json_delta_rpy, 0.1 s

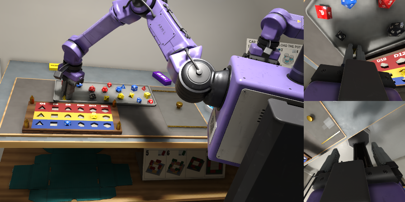R 357 19 1113, 0 0 -100, 0 -100 0, 94. L 327 693 883, 5 13 -99, -36 -92 -14, 13. Base. Camera -661 319 1519, 86 3 -50, 15 -97 19

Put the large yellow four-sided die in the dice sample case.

{"left": {"position": {"x": 0.0, "y": 0.0, "z": 1.5}, "grip": 0.12}}
